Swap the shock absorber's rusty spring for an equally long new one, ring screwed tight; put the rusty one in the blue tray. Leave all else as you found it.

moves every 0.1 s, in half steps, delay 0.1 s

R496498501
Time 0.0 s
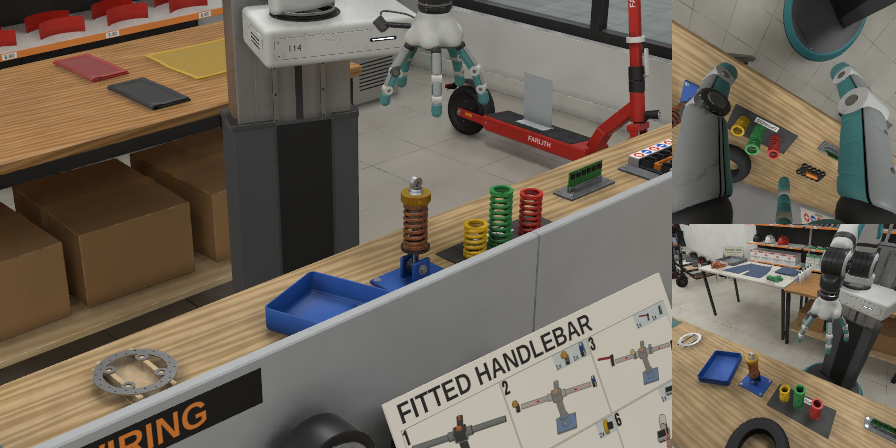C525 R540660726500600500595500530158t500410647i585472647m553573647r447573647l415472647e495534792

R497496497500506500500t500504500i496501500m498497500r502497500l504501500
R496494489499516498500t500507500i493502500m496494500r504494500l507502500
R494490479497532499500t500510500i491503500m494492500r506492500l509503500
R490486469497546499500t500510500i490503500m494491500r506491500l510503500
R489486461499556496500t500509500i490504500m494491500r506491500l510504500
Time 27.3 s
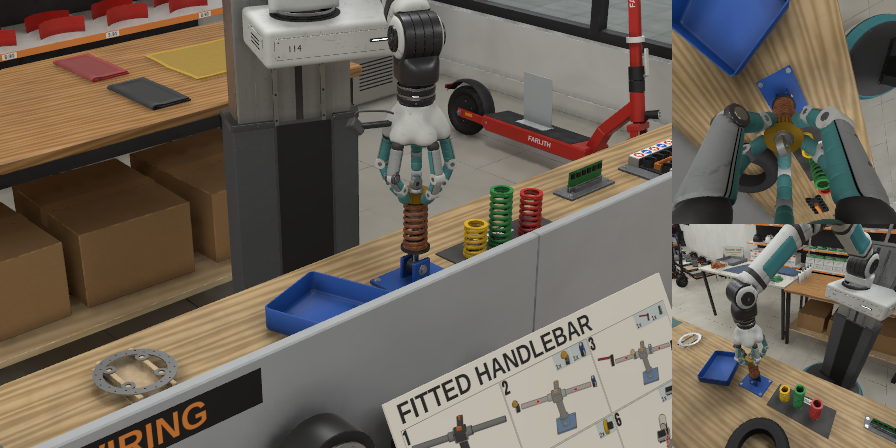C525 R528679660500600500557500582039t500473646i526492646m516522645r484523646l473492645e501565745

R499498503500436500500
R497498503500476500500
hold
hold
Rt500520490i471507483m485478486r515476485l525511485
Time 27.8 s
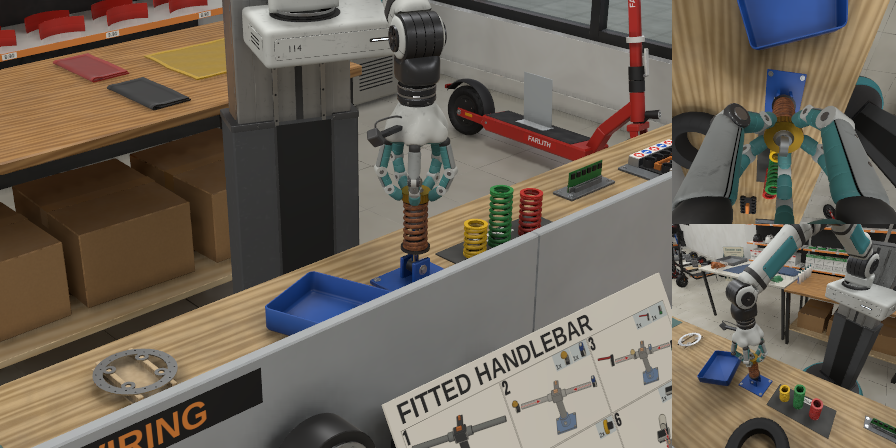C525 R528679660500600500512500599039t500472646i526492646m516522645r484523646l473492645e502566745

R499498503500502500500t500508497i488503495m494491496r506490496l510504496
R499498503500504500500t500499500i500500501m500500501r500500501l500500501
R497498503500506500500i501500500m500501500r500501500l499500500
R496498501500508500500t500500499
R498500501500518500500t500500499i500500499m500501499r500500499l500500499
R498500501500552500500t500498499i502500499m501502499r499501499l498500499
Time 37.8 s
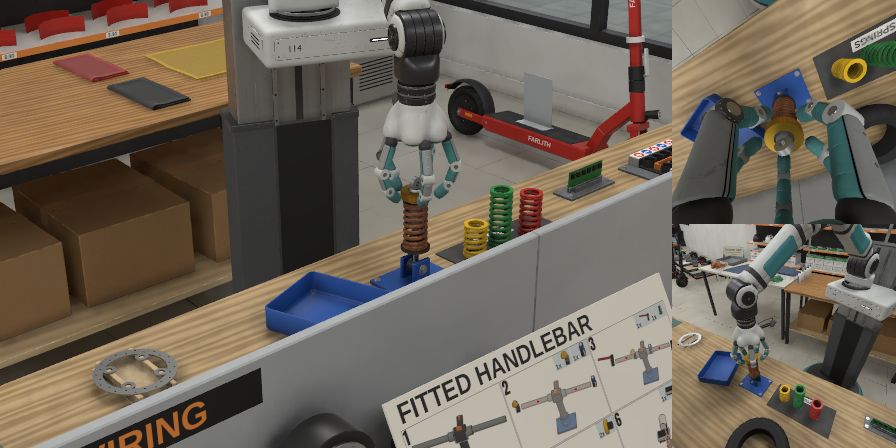C525 R528678660500600500569500427057t500463646i535489646m522529647r478530646l464488646e502565745

R498498501500604500500
R498498501500602500500
R498498501499602498500
R497498503499604498500
R497498503500604500500
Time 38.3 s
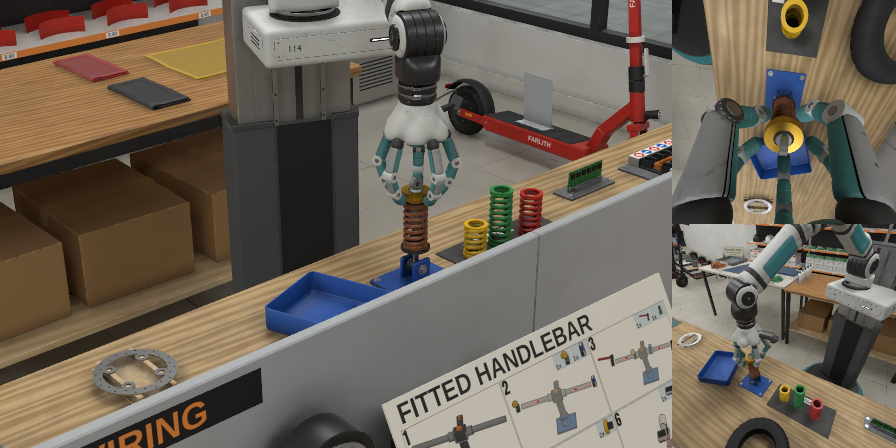C525 R528679660500600500478500402057t500463646i535489646m522529647r478530646l464488646e502565745

R498498501500602500500
R498498501500602500500
R496498501499604498500
R496498501499604498500
R496496501500604500500
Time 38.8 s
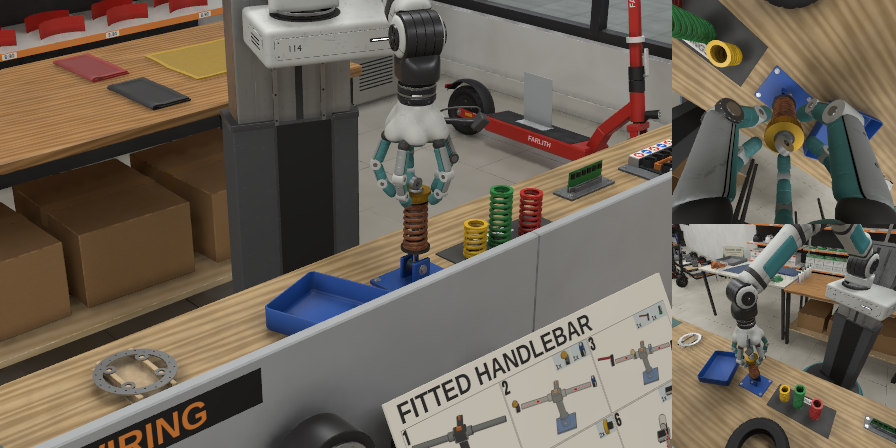C525 R528679660500600500407500464057t500463646i535489646m522529647r478530646l464488646e502565745

R499498503500604500500
R499498503500602500500
R499498503500602500500
R498498501500602500500
R498498501500572500500
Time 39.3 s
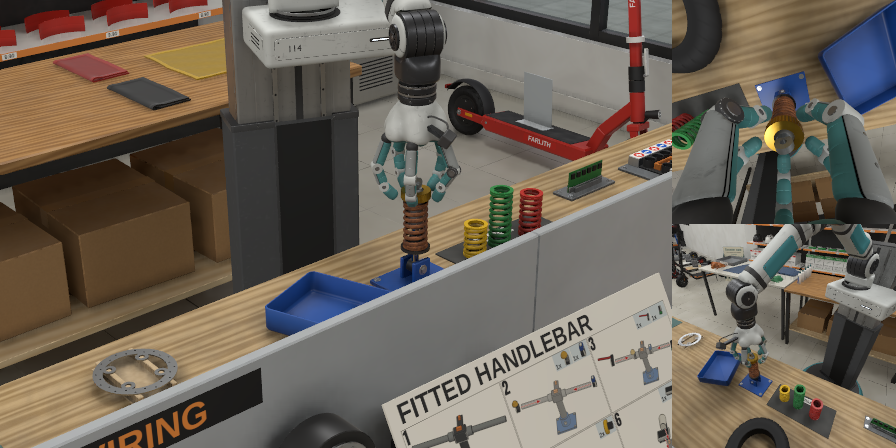C525 R528678660500600500418500558057t500463646i535489646m522529647r478530646l464488646e502565745

R496498501499530498500
hold
R497498503500500500500
hold
R498498501l499500500
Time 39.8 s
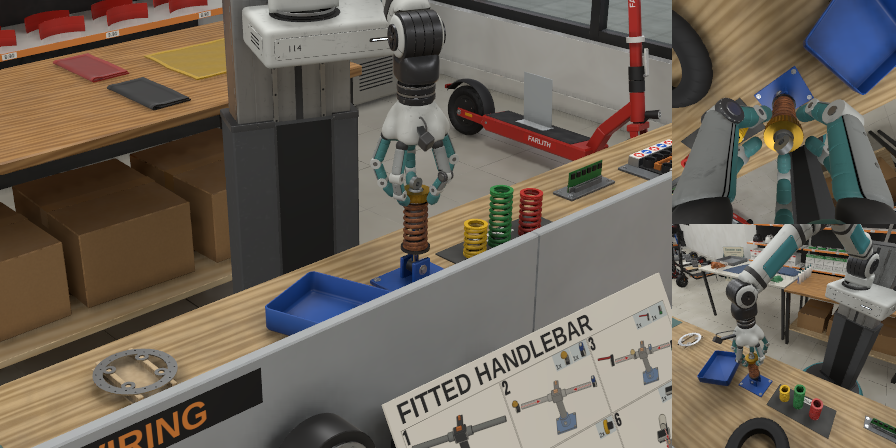C525 R528679660500600500434500575057t500463646i535489646m522529647r478530646l464488646e501565745

Rt500504500i497501500m497497500r502498500l503501500
Ri496501500m497496500r502497500
Rt500504500m497496500
Rt500504500i496501500m497496500r502497500l503501500
Rt500504500i496501500m497496500r502497500l503501500
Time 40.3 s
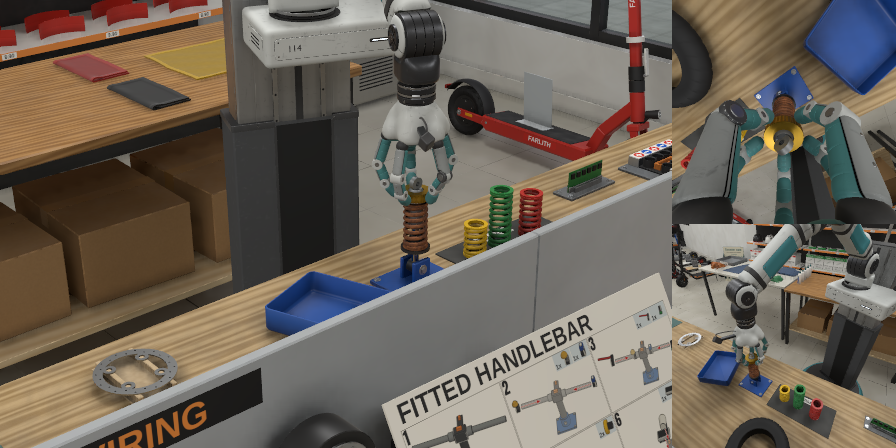C525 R528679660500600500434500575050t500468646i531490646m519526647r480527646l467489646e502566745

Rt500504500m497496500r502497500l503501500
Rt500499500i496501501m500499500r502497501l503501501
Rt500499500i496501501r502497501l503501501
Ri498501500r503497500l504501500
Ri501500500r504495500l505502500
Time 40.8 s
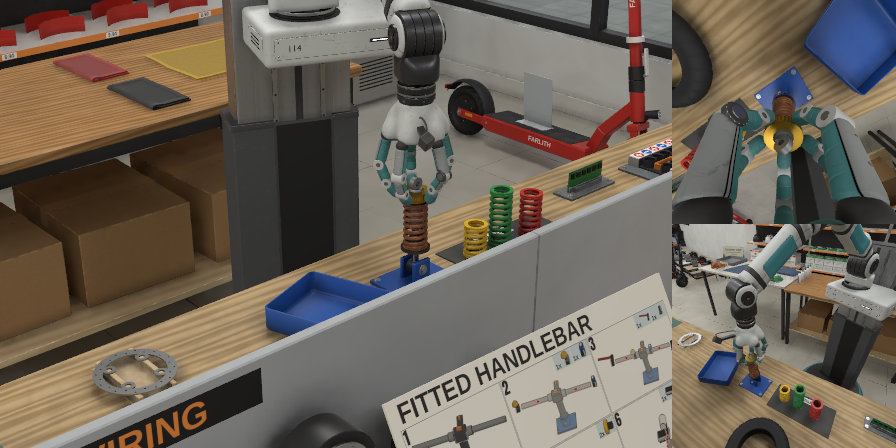C525 R528678660500600500434500575045t500468647i528491648m518524647r483524647l471491647e502565745

Rt500503499i495502498m497496498r503496498l504501498
Rt500513495i481506491m489485492r511485492l517506492
Rt500522489i469510482m481475483r518476482l528509483
Rt500525486i464512476m479471478r521471477l533511478
R498496501500468500500t500524487i465512477
R499496503500424500500
R499496503500402500500i466511478
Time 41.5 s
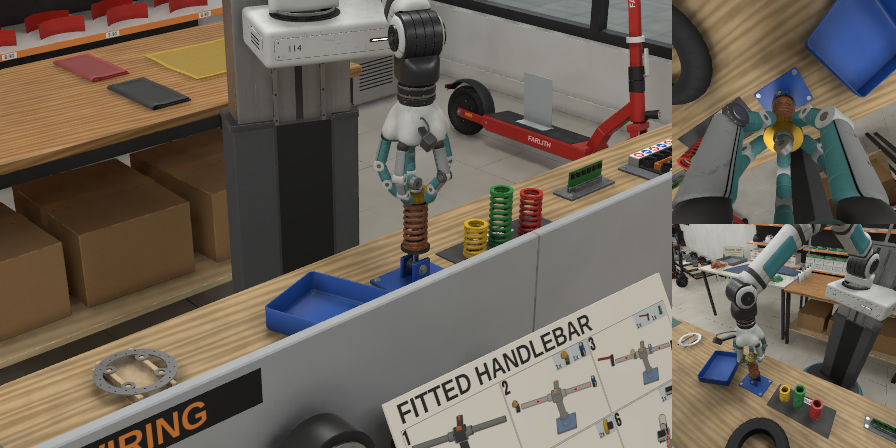C525 R528679660500600500427500568039t500471646i526491646m516522646r484522646l473492646e502566745

R499494503499396498500
R499494503499394498500
R499494503500396500500
R499494503500396500500
R499494503500394500500
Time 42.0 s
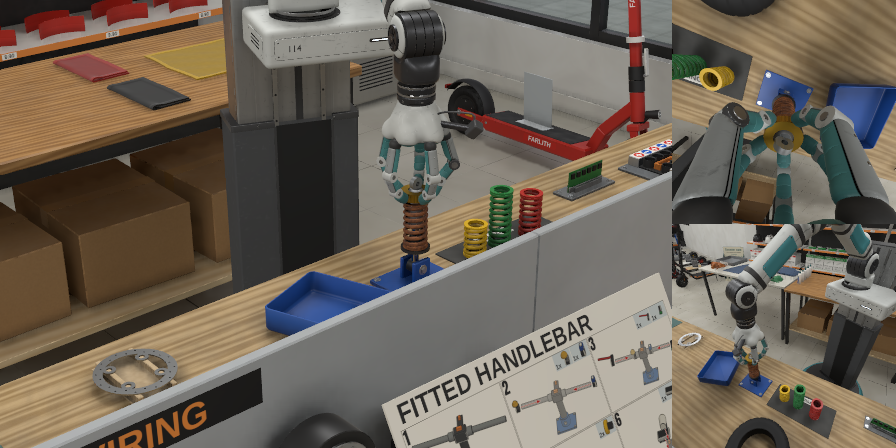C525 R528679660500600500402500479039t500471646i526491646m516522646r484522646l473492646e502565745

R499494503500394500500
R497494503500396500500
R497494503500396500500
R497492503500394500500
R497492503502394499500
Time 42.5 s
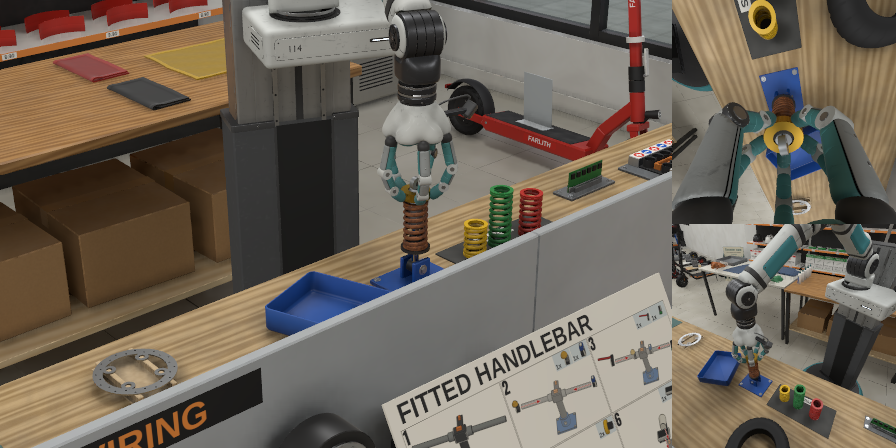C525 R528679660500600500465499406039t500472646i526492646m516522646r484522646l473492646e502565745

R497492503502396499500
R497492503500396500500
R497492503500394500500
R497492503500394500500
R497492503500396500500
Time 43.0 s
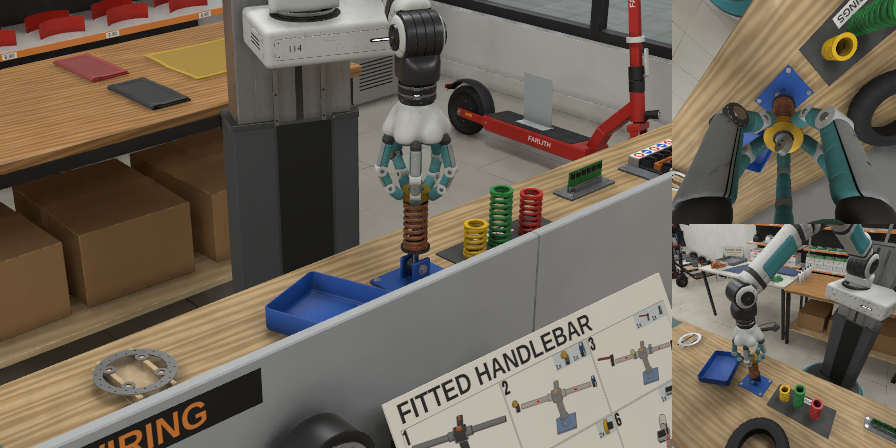C525 R529678660500600500560500420039t500472646i526492646m516522646r484522646l473492646e502565745

R497490503500396500500
R497490503500394500500
R496490501500394500500
R496490501500396500500
R496490501498396501500
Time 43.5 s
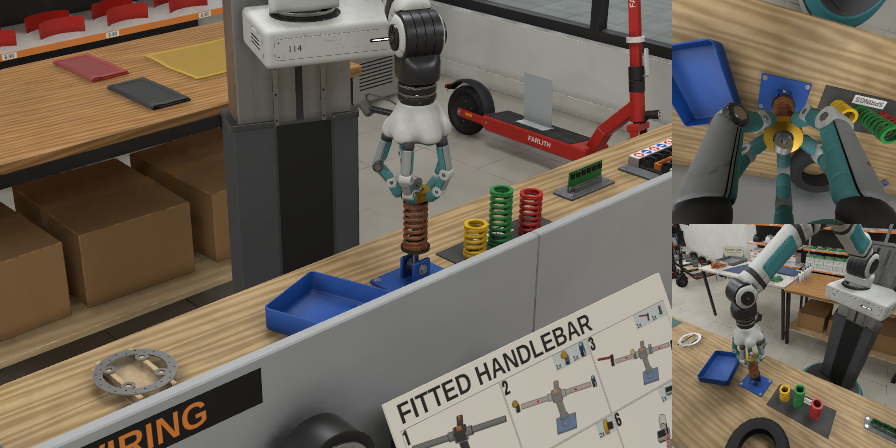C525 R529678660500600500600500507039t500471646i526492646m516522646r484522646l473492646e502565745

R496490501498396501500m479472479r522473478l532510480
R496490501500394500500
R496490501500394500500
R496488501499396498500
R498488501499416498500
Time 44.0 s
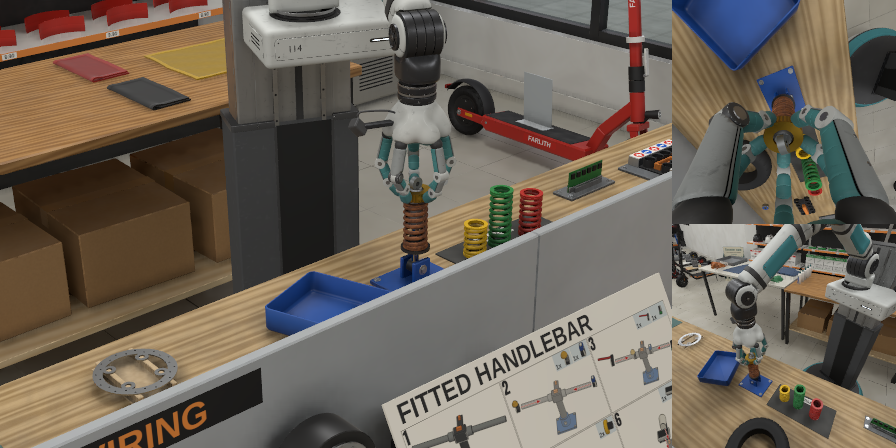C525 R528678660500600500549500587039t500471646i526492646m516523646r484522646l473492646e502565746

R498490501498456501500
hold
hold
Rt500519491i472510483m483477484r518477483l527508485
R498490501500502500500t500507497i488504495m493490495r508491495l511503495
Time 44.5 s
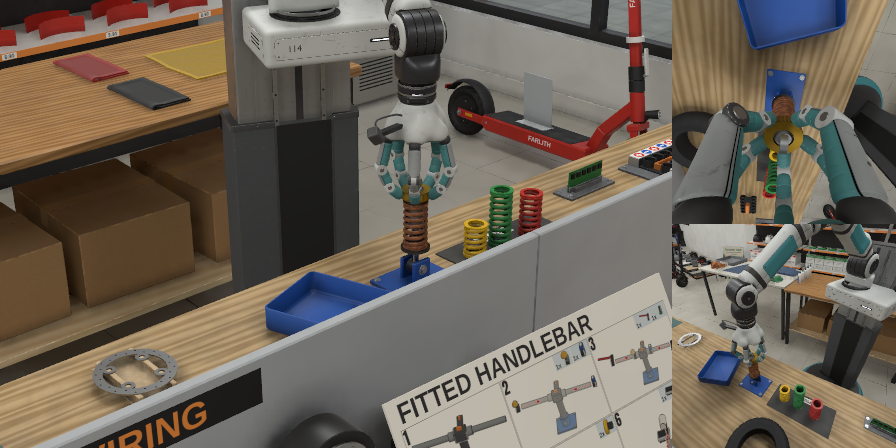C525 R528678660500600500512500599039t500471646i526492646m516523646r484522646l473492646e502565746

R498492501500504500500t500499500i500500501m500500501r500500501l500500501
R498494501499506498500i501500500m500501500r499500500l499500500
R496496501499508498500m500500499r499500499
R497500503500518500500t500499500i500500499m499500499l500499499
R497502503500550500500t500497500i501499499m500501499r499501499l498499499
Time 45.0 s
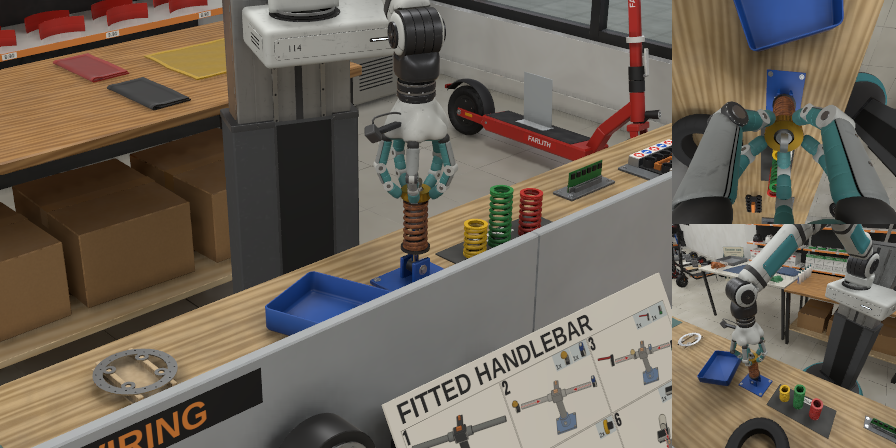C525 R528678660500600500518500598044t500470646i528491647m518525647r482524647l471492647e501565746

R499502503500584500500t500493500i507498499m504505499r496505499l495497499
R497500503500600500500i508498499r495507500l494497500
R497500503502604499500t500497501i506499500m504504500
R496498501502604499500i502500500r498502500l498499500
R498498501500604500500l500500501
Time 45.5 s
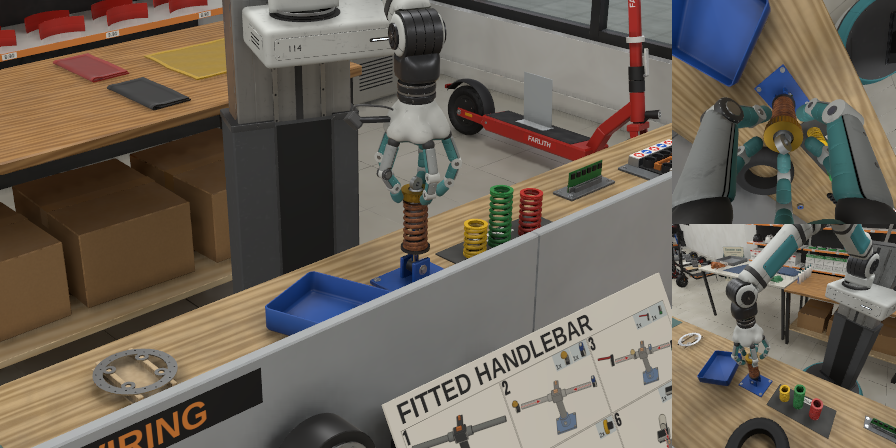C525 R528678660500600500584500554057t500463646i535489646m521529646r478530646l465489646e502565746

R499498503500604500500r501499500
R499498503500604500500
R496498501500602500500
R496498501500602500500
R496498501500604500500
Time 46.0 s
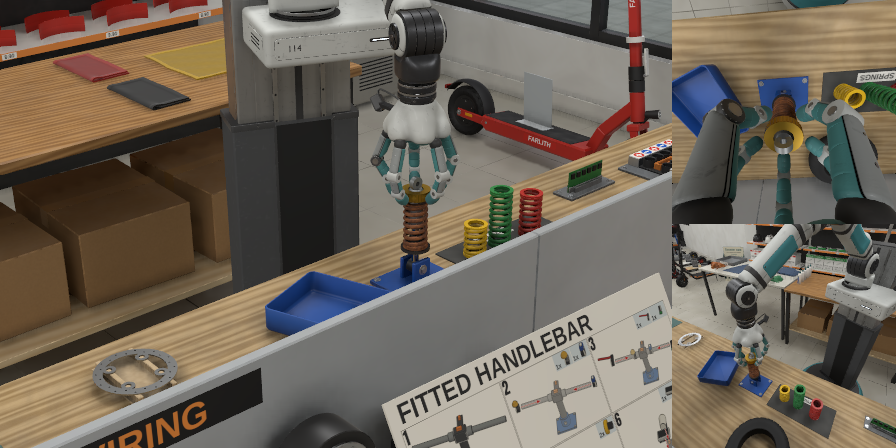C525 R528678660500600500592500460057t500464647i535489646m522529646r479529646l466489647e502565745

R499498503500604500500
R499498503499604498500
R498498501499602498500
R496496501500602500500
R496498501500604500500
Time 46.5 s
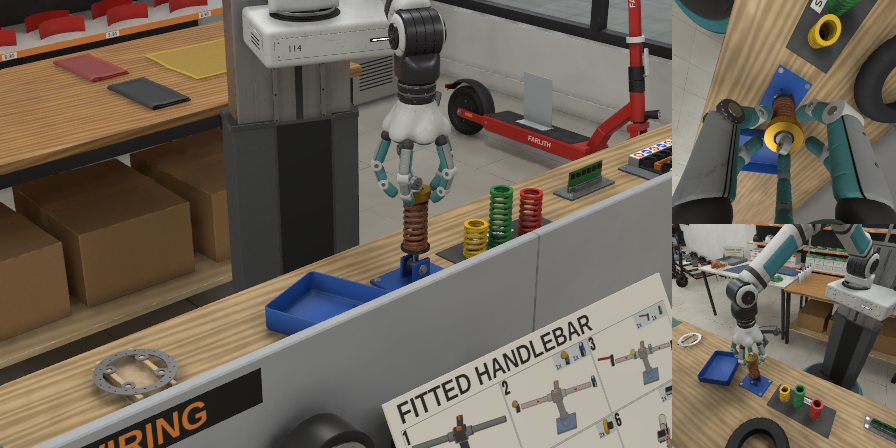C525 R528678660500600500517500401057t500464647i535489646m522529646r479529646l466489647e502565746

R498498501500604500500
R498498501500604500500
R499498503499602498500
R497498503499602498500
R496498501500604500500
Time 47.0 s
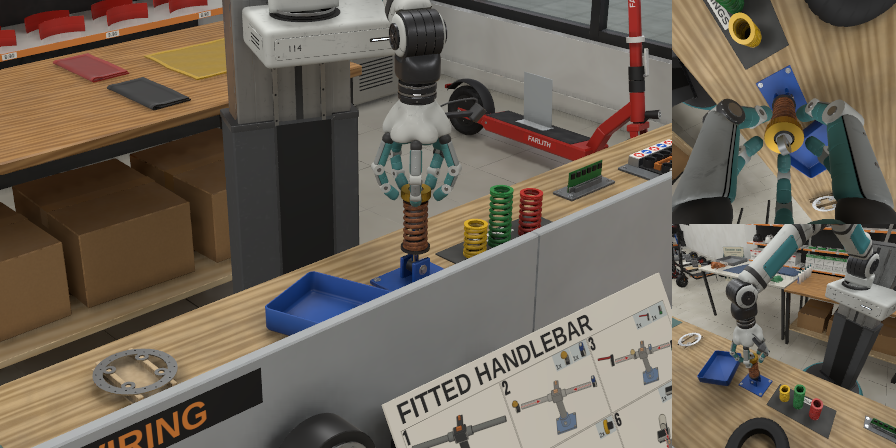C525 R528678660500600500428500431057t500464647i535489646m522529646r479529646l466489647e502565745

R498498501500604500500
R499498503500604500500
R497496503500602500500
R496498501499602498500
R498498501499604498500
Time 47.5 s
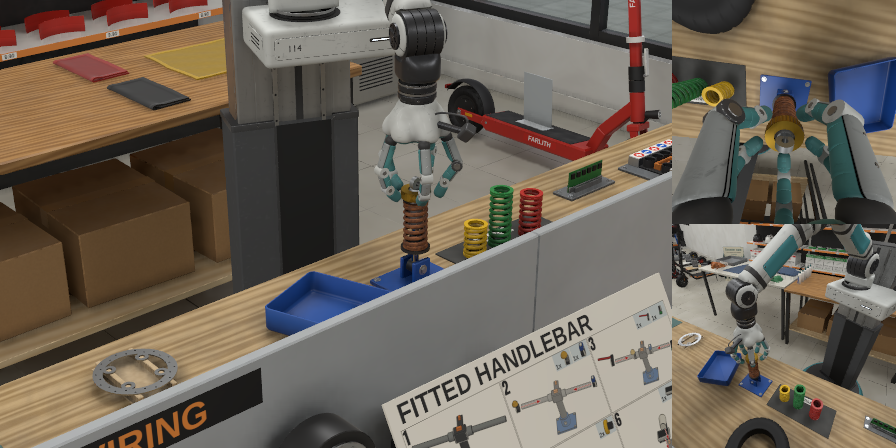C525 R528678660500600500402500522057t500464647i535489646m522529646r479529646l466489647e502565745

R498498501500602500500
R498498501500572500500
R499498503500530500500
hold
hold
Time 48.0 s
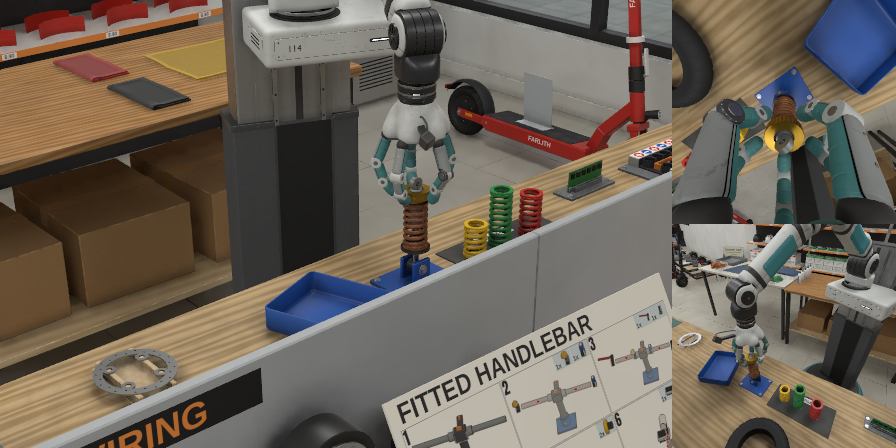C525 R528678660500600500434500575057t500464647i535489646m522529646r479529646l466489647e502565745

R496498501t500502499l502500499
Rt500505499i496501500m498497500r502497500l505501499
Rt500506500m497497500r503496500l505502500
Ri496501500m497496500l504502500
Rt500504500i496501500m497496500r503496500l504502500
Rt500505500i496501500m498496500r503496500l505501500
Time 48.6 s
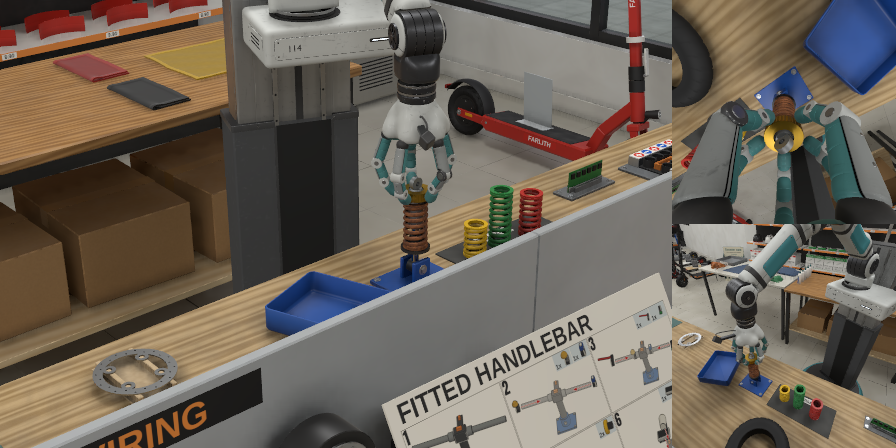C525 R528678660500600500434500575048t500469647i532490646m519527646r481526646l470490647e502565745

Rt500501500i496501500m497496500r503496500l505501500
Ri496501500m497496500r503496500l500499500
Rt500507497i491503497m495493497r505493497l509503496
Rt500518492i479507489m487483489r513482489l522507488
Rt500526486i468511480m481474480r519473480l534511479
R498498501500468500500t500526485i468511479m481473479r520473478l534511478
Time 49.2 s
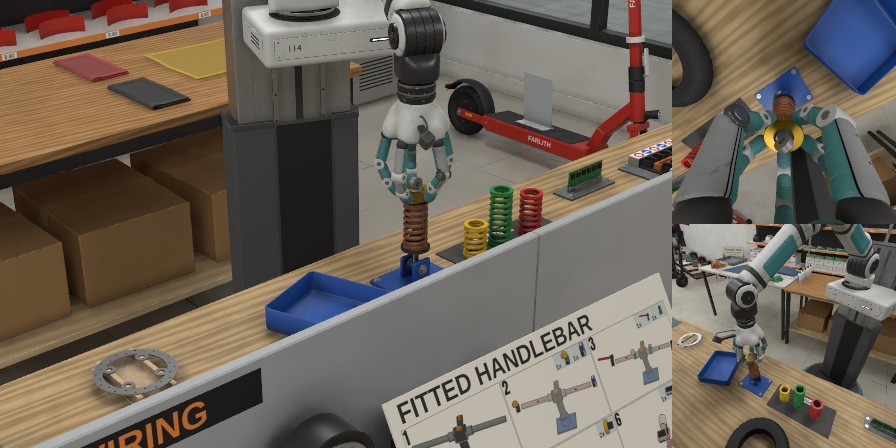C525 R528678660500600500433500575040t500472647i527491646m516523646r484522646l473491646e502565745

R497496503500426500500
R497496503500402500500t500525486i469510480r519473479l532512479
R496494501500396500500
R496494501500394500500
R497494503500394500500
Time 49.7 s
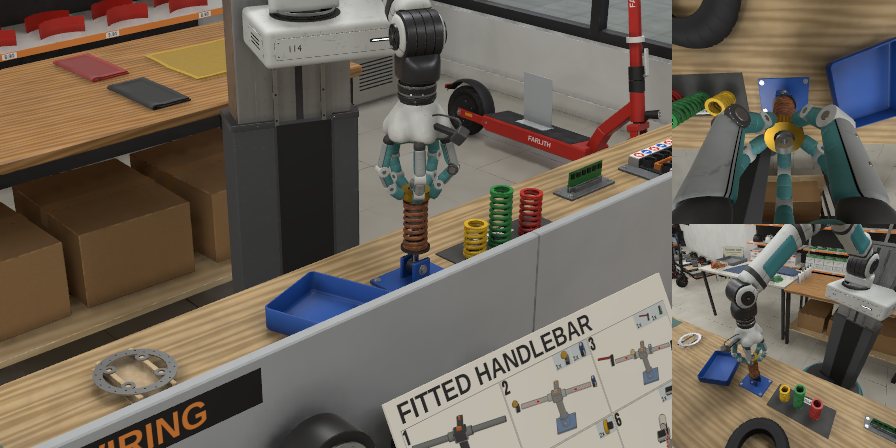C525 R528678660500600500402500518039t500473646i527491646m516523646r484522646l474491646e502565745

R497494503500396500500
R496494501500396500500
R498494501499394498500
R499494503499394498500
R499494503500396500500
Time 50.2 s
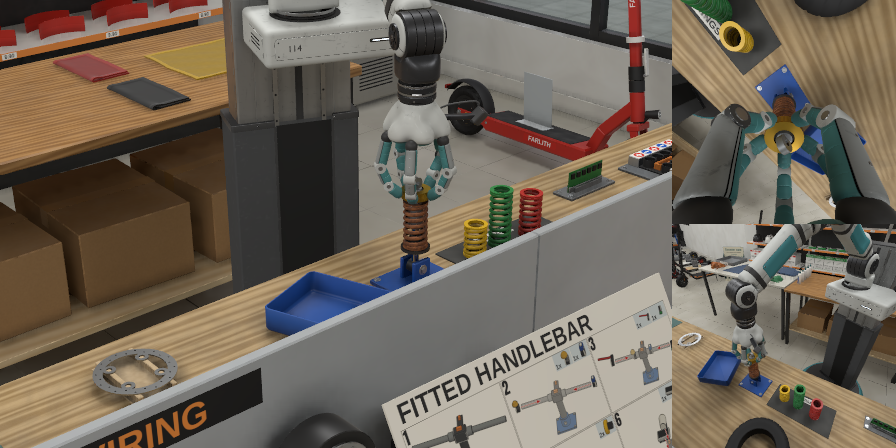C525 R528678660500600500432500427039t500473646i527491646m516523646r484522646l474491646e501565746

R499492503500396500500
R499492503500394500500
R497492503500394500500m482472479r518472479l532512479
R497492503500396500500
R499492503500396500500
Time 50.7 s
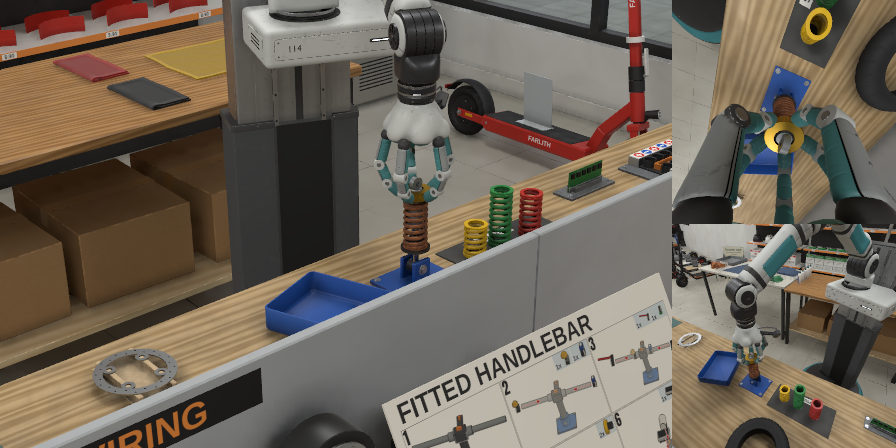C525 R528678660500600500524500403039t500473646i527491646m516523646r484523646l474491646e502565746

R499492503500394500500
R497492503499394498500
R497492503499396498500
R499490503500396500500
R499490503500394500500
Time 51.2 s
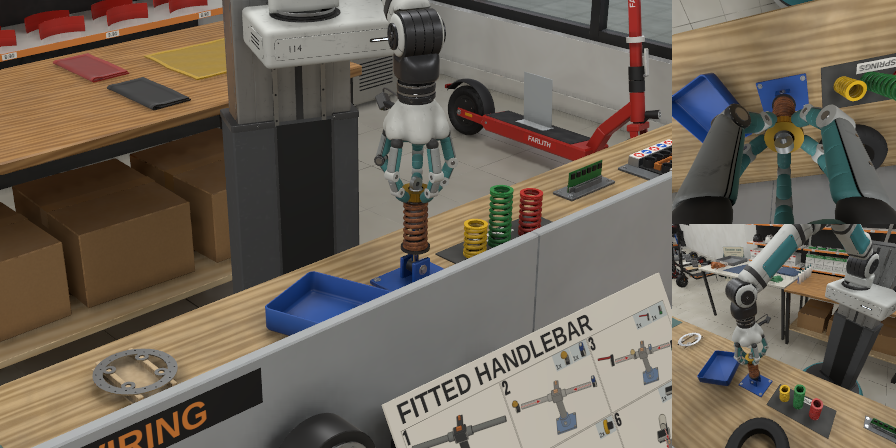C525 R528678660500600500594500467039t500473646i527491646m516523646r484522646l474491646e501565746

R497490503500394500500
R497490503500396500500
R497490503500396500500
R497490503500394500500
R497498503500394500500
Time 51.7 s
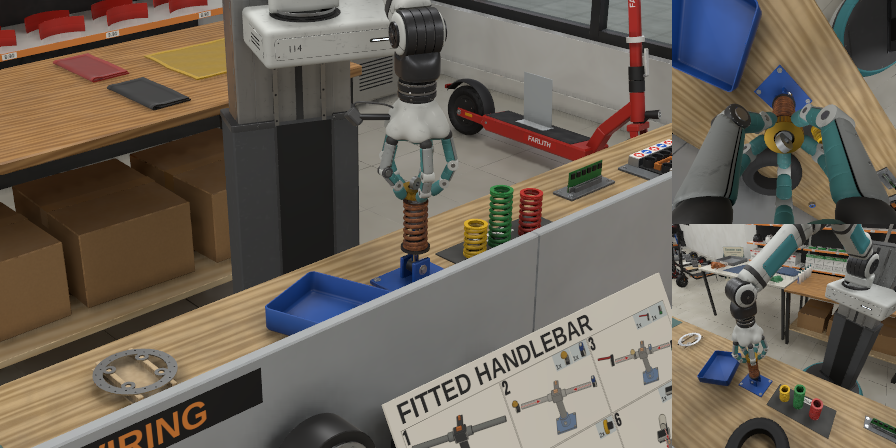C525 R528677660500600500579500561039t500473646i527491646m516523646r484522646l474491646e501565746

R499500503500396500500i469511480m483472479r517471479l532513479
R498500501500416500500
R496498501500456500500
hold
hold
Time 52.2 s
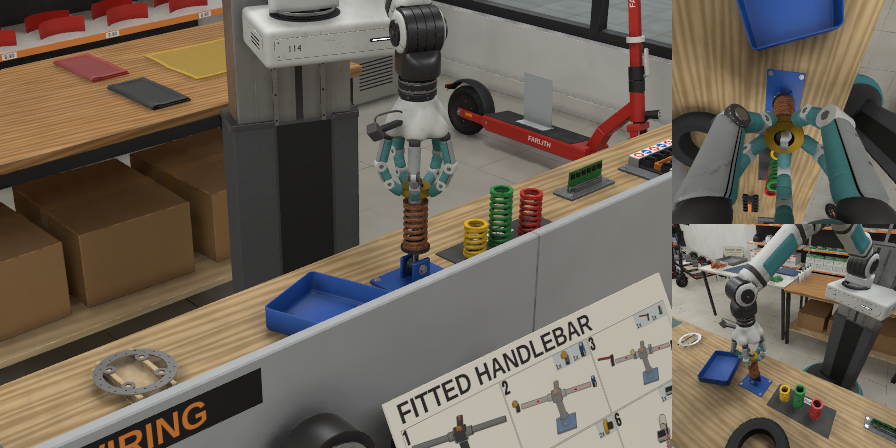C525 R528677660500600500512500599039t500473646i527491646m516522646r484522646l474491646e502565746

R499472503
R497446503499502498500
R487436510499508498500
R473442519500516500500
R459464527500524500500
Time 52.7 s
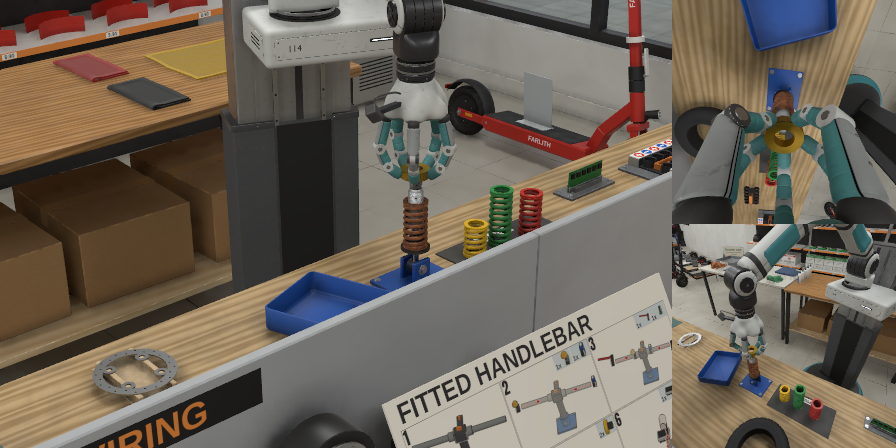C525 R527668661500600500514500599039t500473646i527491646m516522646r484522646l474491646e500560749

R449490535500532500500
R444504537500536500500
R444506539502536499500
R448508538502536499500
R451516534500536500500
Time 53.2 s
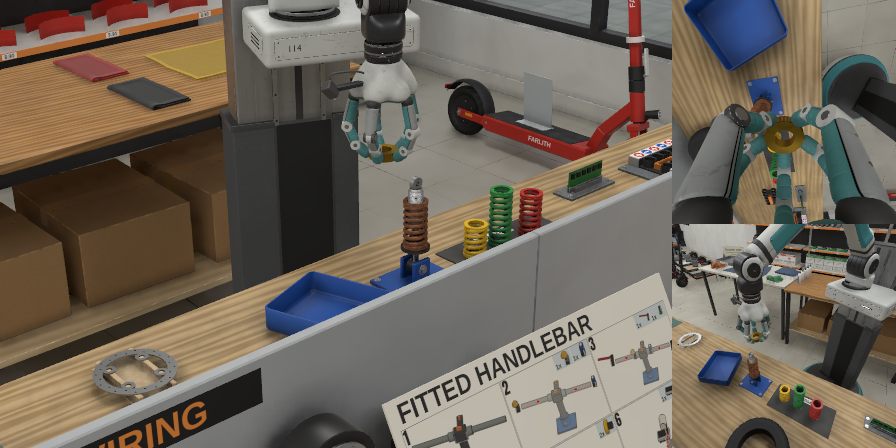C525 R515665670501600500542500591039t500473646i527491646m516522646r484522646l474491646e494552757

R460532529501536502500
R469548521501534502500
R479568513500534500500
R488584509500536500500
R495594504500536500500
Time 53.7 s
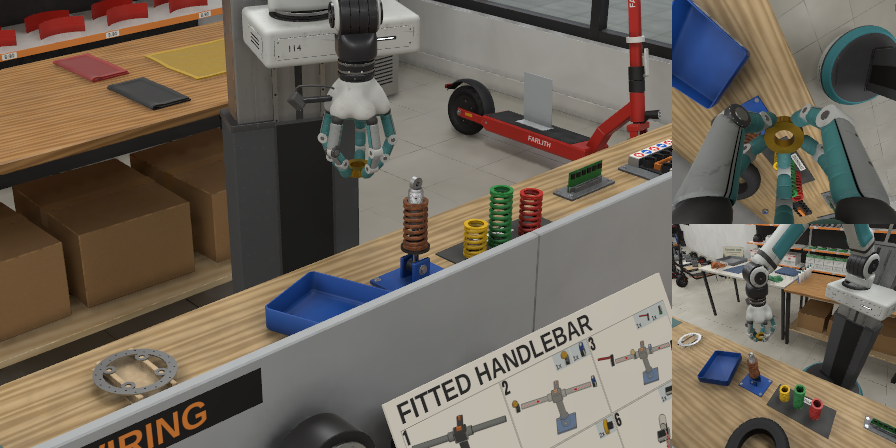C525 R505676676500600500570500571039t500473646i527491646m516522646r484522646l474491646e491552756

R497600503500534500500i470512480r516470478
R499600503500534500500
R499598503498534501500
R499588503498528501500
R499574503500522500500
